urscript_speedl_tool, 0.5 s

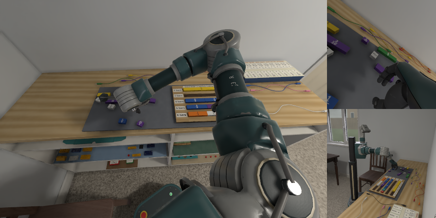R -121 480 381, 1 100 4, 9 -4 100, 33, tips 15 23 124, 24 71 125, 7 71 125, -10 40 66, -21 39 60. Base. Head -32 52. Camera 543, 0 79 61, 100 0 0

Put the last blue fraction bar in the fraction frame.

speedl(in_tool([0.141, -0.104, 0.013, 0.00, 0.00, 0.06]), a=5)
rq_move(166)
set_thumb([0.000, 0.000, 0.000])
set_index([0.000, 0.000, 0.000])
set_middle([0.000, 0.000, 0.000])
set_ring([0.000, 0.000, 0.000])
set_little([0.000, 0.000, 0.000])
set_base([0.000, 0.000, 0.000])
set_head([0.00, 0.00])
